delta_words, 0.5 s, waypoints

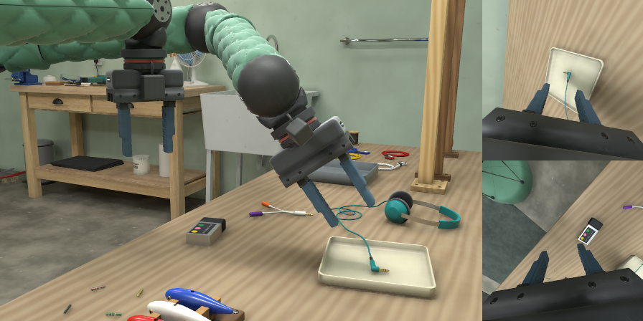R -149 134 749, 0 100 0, 87 0 48, 56. L 154 206 652, 55 82 -16, -78 58 23, 50. Camera 296, 0 20 98, 100 0 0

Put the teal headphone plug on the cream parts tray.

R right 0 tipaway 0 L left 23 up 45 away 6 tipaway 0 open 5
